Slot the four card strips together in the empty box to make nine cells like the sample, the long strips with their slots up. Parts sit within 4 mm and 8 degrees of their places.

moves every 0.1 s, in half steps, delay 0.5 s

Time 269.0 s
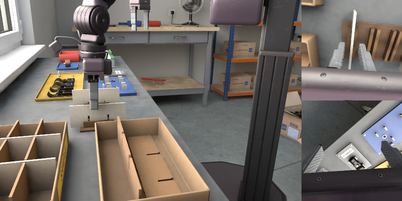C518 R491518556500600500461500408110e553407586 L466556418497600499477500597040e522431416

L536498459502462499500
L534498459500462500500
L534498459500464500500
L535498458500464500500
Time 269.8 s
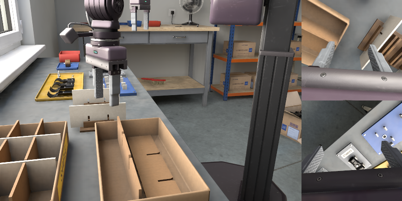C518 R491518556500600500461500408110e553407586 L477550403498600499436500577064e532426415

L535498461502462499500
L534496459500464500500
L535498458500464500500
L535498458500462500500
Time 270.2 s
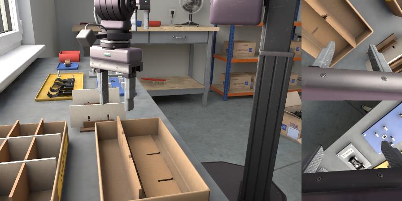C518 R491518556500600500461500408110e553407586 L485550392498600498414499552064e538426413

L534498459500462500500
L535498461500464500500
L535502461502464499500
L534506459500462500500
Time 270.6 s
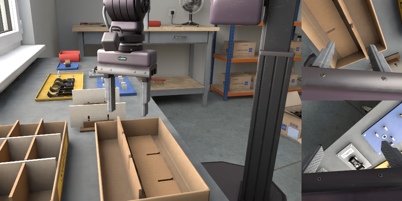C518 R491518556500600500461500408110e553407586 L492550383499600499403500525064e542426411

L529514466500468500500
L520522478500478500500
L512528490500488500500
L505530496
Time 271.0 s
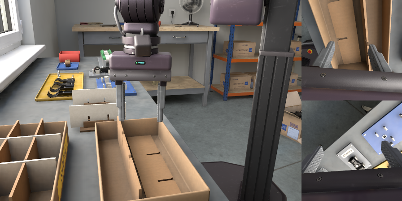C518 R491518556500600500461500408110e553407586 L499550375500600499400500500064e544427410

L503530500
L503528500
L501522502
L503516503
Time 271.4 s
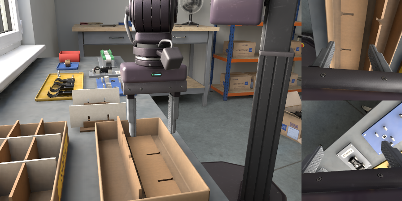C518 R491518556500600500461500408110e553407586 L504554368500600500402500478064e546431408

L504508502
L503502500
hold
hold
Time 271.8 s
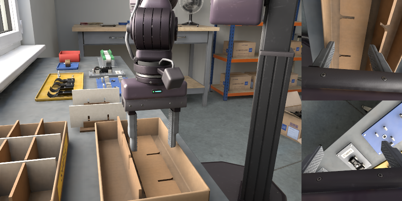C518 R491518556500600500461500408110e553407586 L504562367500600500403500478064e543436406

hold
L500502500
L500506500
L501510502
L501514502
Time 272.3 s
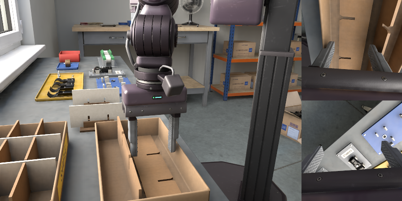C518 R491518556500600500461500408110e553407586 L504563367500600500403500477064e543437406

L501516502
L503518500
L504518502
L503516500
L501514502
